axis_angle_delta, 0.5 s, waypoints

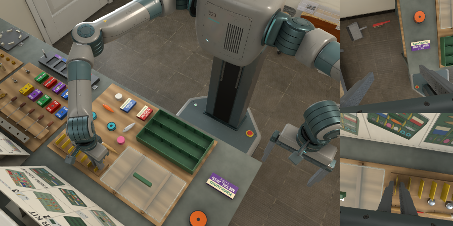R 751 -153 42, 0 0 -100, 1 -100 0, 16. L 494 422 258, 0 0 -100, 0 -100 0, 128. Base. Camera 975 352 1053, -46 -34 -82, -57 82 -1

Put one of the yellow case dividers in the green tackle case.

right position: 0.1 0.0 0.0; gripper: 0.0
left position: 0.0 0.0 0.0; rotation: 0.67 -0.74 0.08 0.1
base: 0.0 0.0 0.0
